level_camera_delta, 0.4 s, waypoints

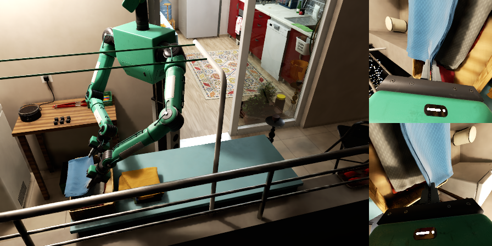R -543 1110 1231, -59 79 -13, -78 -61 -17, 4. L -488 1114 997, -59 80 -13, 78 60 17, 4. Base. Camera 2013, 0 58 82, 100 -1 0

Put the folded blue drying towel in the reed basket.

R507512502500501501498 L506510501500501501499 B500500500
